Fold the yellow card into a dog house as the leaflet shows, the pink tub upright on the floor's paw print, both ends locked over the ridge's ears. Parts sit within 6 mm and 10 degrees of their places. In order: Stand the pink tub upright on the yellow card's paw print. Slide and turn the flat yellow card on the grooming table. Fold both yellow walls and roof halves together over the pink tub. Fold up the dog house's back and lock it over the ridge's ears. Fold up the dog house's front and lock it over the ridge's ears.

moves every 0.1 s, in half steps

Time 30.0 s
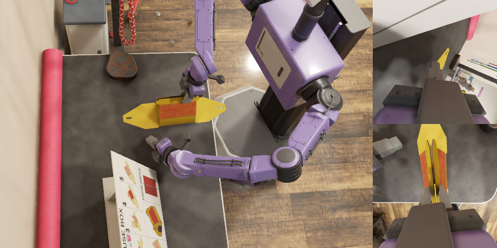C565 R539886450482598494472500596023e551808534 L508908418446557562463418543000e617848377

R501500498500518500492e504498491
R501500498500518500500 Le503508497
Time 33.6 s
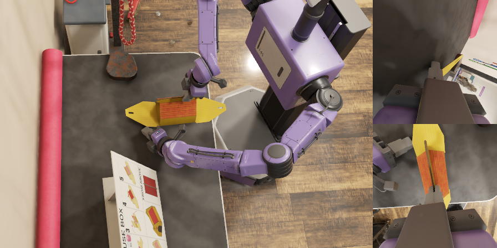C565 R539888450479598495482501598003e552807533 L504912429448557563464418544000e610851382

L499466517505530503500
L503456524507540504500
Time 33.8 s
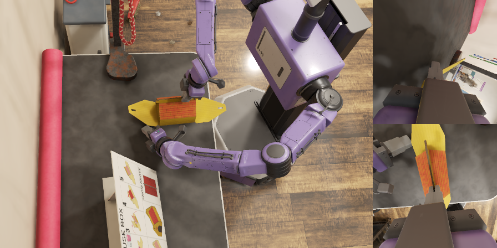C565 R539888450480598496482501598003e551808532 L504910430452556568468417546000e609852383

L510450528507544504500
L517452530507544504500
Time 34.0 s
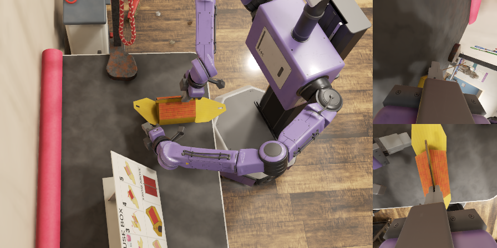C565 R539888450480598496483501598003e551808532 L504907431458554573473416547000e607853385

L523458529507540504500
L524468524507530502500
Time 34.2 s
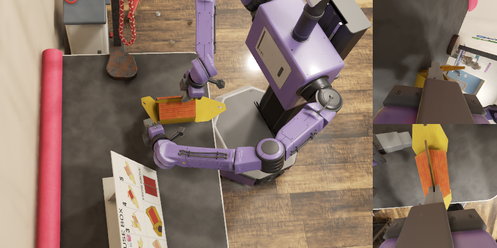C565 R539889450480598496482501598003e551808532 L506902434469552580482414548000e605854387

L522480517504520501500
L515488510
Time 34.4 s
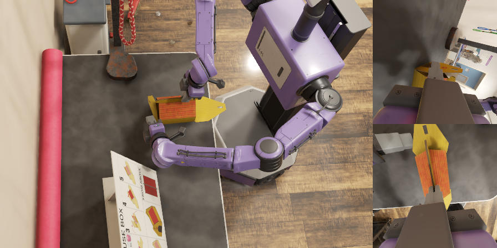C565 R539889450480598496482501598003e551808532 L508900436475550583485414548000e604854387

R499506502
hold
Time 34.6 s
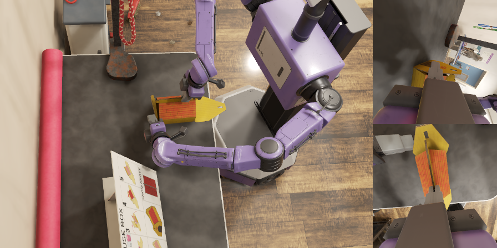C565 R539889450480598496482501598003e551808532 L509899436476550583486413548000e604853387

hold
hold
L501500502500502500500
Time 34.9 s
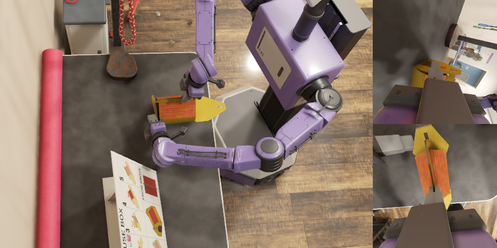C565 R539889451480598496482501598003e551808533 L509899436476550583486413548000e604853387

R499508504 L504500505
R498508507 L505500509500504500500
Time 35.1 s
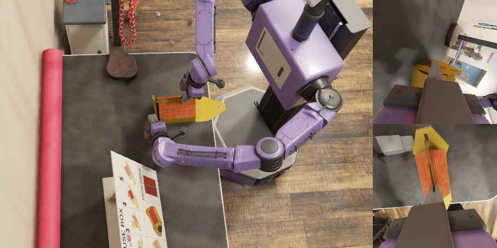C565 R539889451480598496482501598003e551808533 L510899437477550583487413548000e604853387

R498510507 L508500512
L509500510
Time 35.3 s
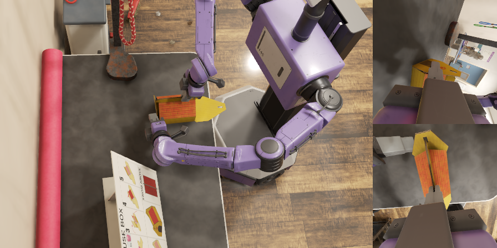C565 R539889451481598496482501598003e551808533 L510899438478550584487413548000e604853387

R499508504 L510500507
L511500503
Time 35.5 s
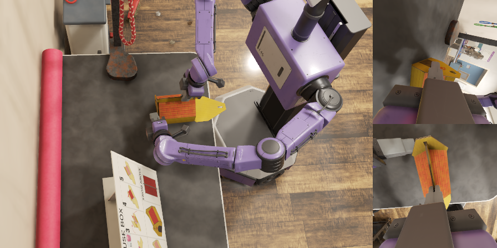C565 R539889451480598496482501598003e551808533 L511899438478550584487413548000e605853386

L511500503
L511500501
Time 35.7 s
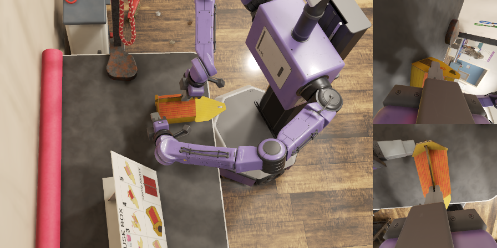C565 R539889451481598496482501598003e551808533 L512899438478550584487413548000e606852385

L511500501
hold
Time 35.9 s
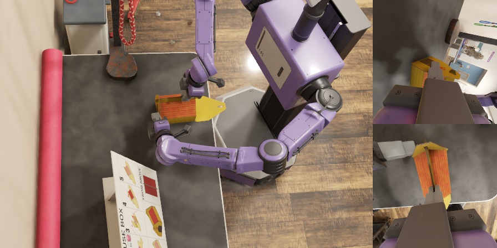C565 R539889452481598496482501598003e551808533 L513899438477550584487414549000e607852385

R500500500500500500500 L500500500
hold
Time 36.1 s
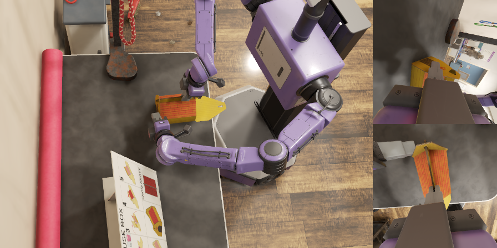C565 R539889452481598496481500598003e551808533 L513899438478550584487414549000e607852385

hold
L498500501
hold
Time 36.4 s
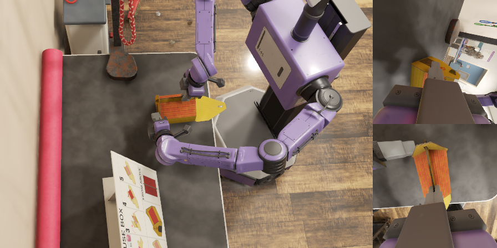C565 R539889452481598496482501598003e551808533 L513899438478550584487413548000e607852385

hold
L503498468
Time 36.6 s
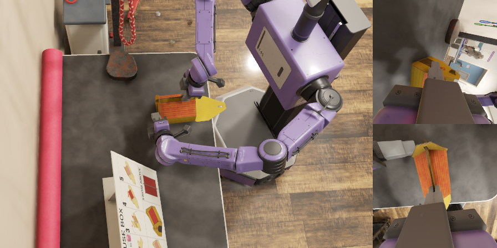C565 R539889452481598496482501598003e551808533 L513899438478550584487413548000e606852385

L511498438
L542504429500502500500
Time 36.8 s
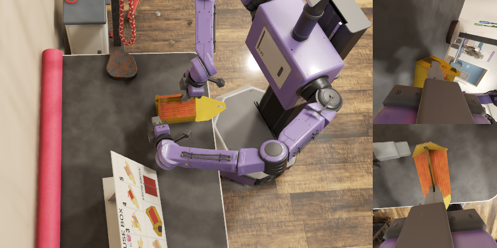C565 R539889452481598496482501598003e551808533 L514898432478550584487414549000e607852384

L579514448498504499500
L609524481496506499500
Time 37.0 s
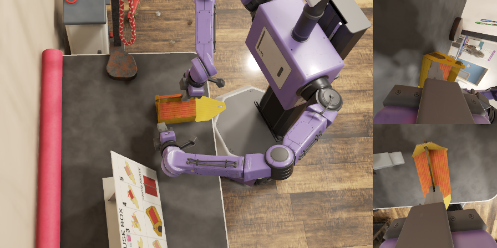C565 R539889452481598496482500598003e551808533 L521900428479551583487414549000e612852380

R500498500 L625528507494506500500
R500492500 L631532522493506498500e601488446
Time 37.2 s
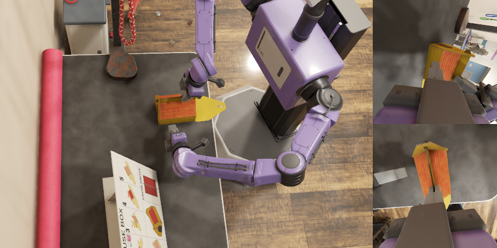C565 R539889452481598496482501598003e551808533 L531902429480552583488415551000e620850375

R500482500 L635532527493506498500
R500466500 L636532529495506497500
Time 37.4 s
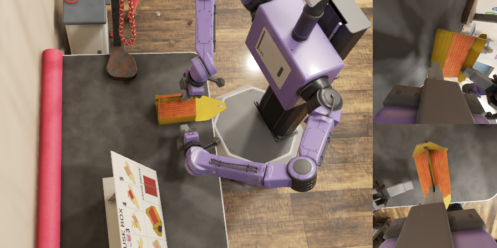C565 R539887451481598496482501598003e552807534 L543905431481554582488416553000e629849370

R500456500 L634530532496508499500
R500458500 L624532539496508499500
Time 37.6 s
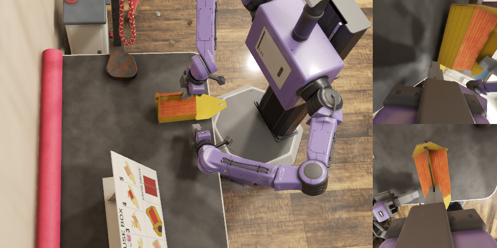C565 R539884451481598496482501598003e553806534 L554908434483555582489417554000e637849368

R501466502 L606532550495506497500
R500478500 L569528559
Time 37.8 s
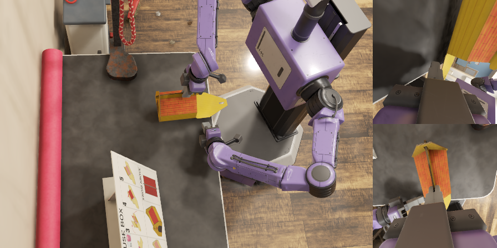C565 R539881451481598496482501598003e553805535 L563911438484557581489418556000e643849366

R500492500 L532520561e499506498
R500508500e494504500 L510512543e486506502
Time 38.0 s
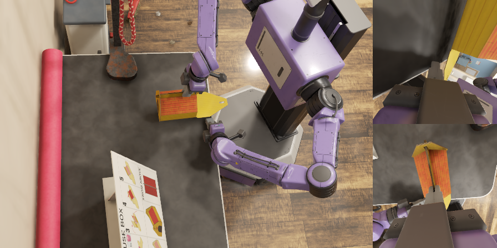C565 R539880451481598496482501598003e554805535 L565912443485557581489418556000e644849366

R500522500e491510496 L502506522500502500500
R500536500e488516495 L501502504
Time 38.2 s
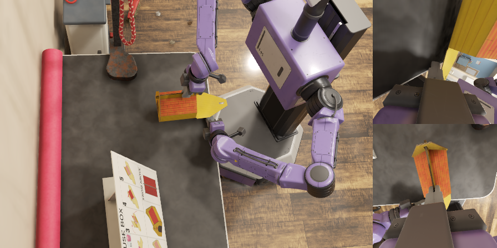C565 R539882451481598496482500598003e553805535 L565913445485557581489418556000e643849366

R500542500e490514493 L499498498
R500540500 L501494496502500501500
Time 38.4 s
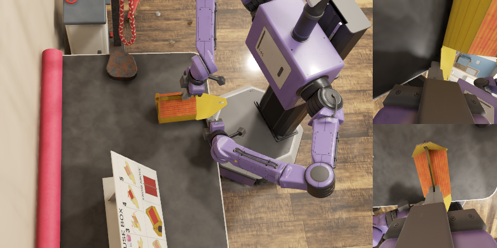C565 R539886451481598496482501598003e552806534 L565913444485557581490418556000e643849366

R501534502 L500488500506500500500
R500522500 L499476504513500502500
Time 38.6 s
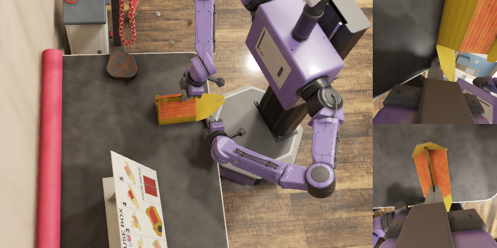C565 R539889452482598496481501598003e551808534 L565912444485555582490417554000e644850366

L497464511518500503500
L490454515523500506500
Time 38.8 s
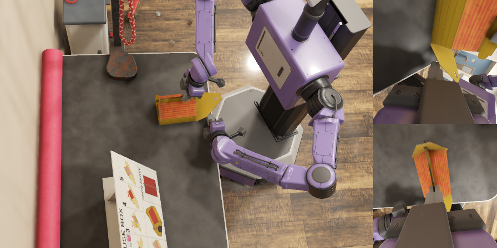C565 R539889452481598496481500598003e551808533 L565908445485551585491414550000e644850366

L480450518526500505500
L473452516526500505500
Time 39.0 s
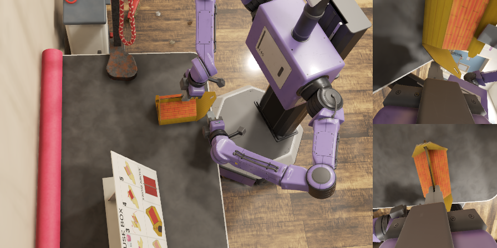C565 R539889452481598496481500598003e551808533 L563904447484544588492410543000e644851366

L470456513524500503500
L471466508518500503500
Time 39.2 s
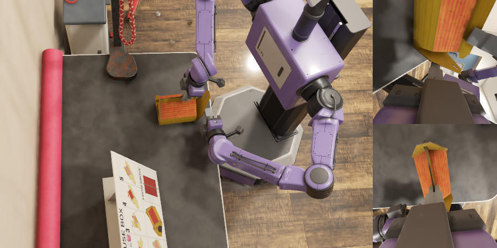C565 R539889452481598496481500598003e551808533 L561901448484538591493407537000e643853366

L474478505511500503500
L482488501507500502500
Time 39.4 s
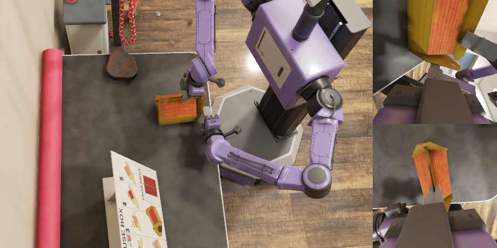C565 R539889452481598496481500598003e551808533 L559899448483535592494406534000e642853366

hold
R498504501
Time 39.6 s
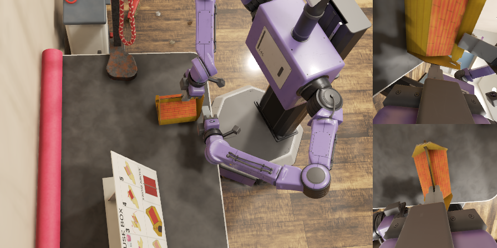C565 R539889452481598496481501598003e551808533 L558898448483534593494406533000e641853366

hold
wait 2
L496500499
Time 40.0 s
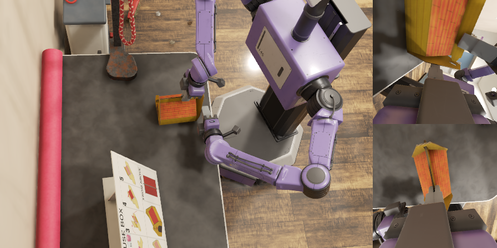C565 R539889452481598496481501598003e551807533 L558898448483534593494406533000e641854366

L491500498
L487500498
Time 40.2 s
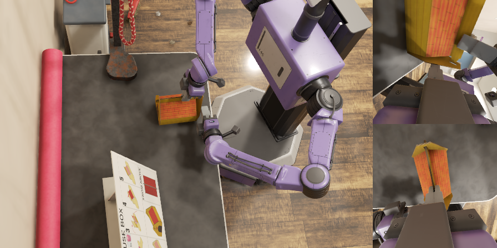C565 R539889452481598496481501598003e551807533 L557898448483534593494406533000e640853366

L487500498
L487500498
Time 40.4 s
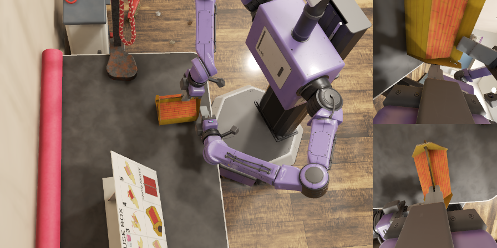C565 R539889452481598496481501598003e551807533 L556898448483534593494406533000e639853367

L487500498
L489500497
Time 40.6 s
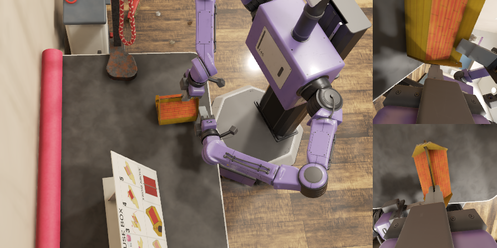C565 R539889452481598496481501598003e551807533 L555898448483534593494406533000e639853367

L489500499
L489500499
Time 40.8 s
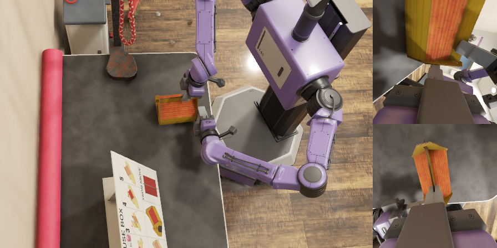C565 R539889452481598496481501598003e551808533 L555898447483534593494406533000e638853367

hold
hold
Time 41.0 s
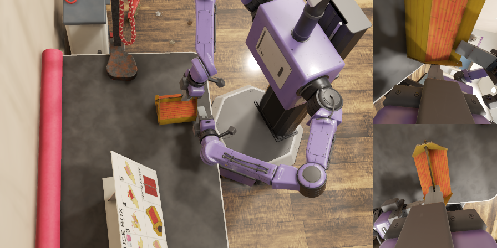C565 R539889452481598496482501598003e551808533 L554898447484534593494406533000e637853367

R498500501 L498500501
hold
hold
